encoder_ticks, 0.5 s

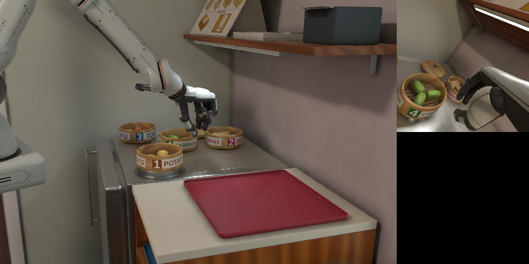R joints 25 23 116 91 39 -139, 689 -120 100, 32 9 -94, 91 26 33, 23, tips 21 44 176, 34 88 178, 9 88 178, -14 57 94, -31 56 84. Torso joints 536. Base. Camera -117 -1175 440, 59 77 -26, 79 -61 0
2330,2313,3363,3086,2494,464,23,21,44,176,34,88,178,9,88,178,-14,57,94,-31,56,84,536,0,0,2048

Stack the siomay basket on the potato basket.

2238,2394,3267,3311,2388,416,23,21,44,176,34,88,178,9,88,178,-14,57,94,-30,56,84,536,0,0,2048
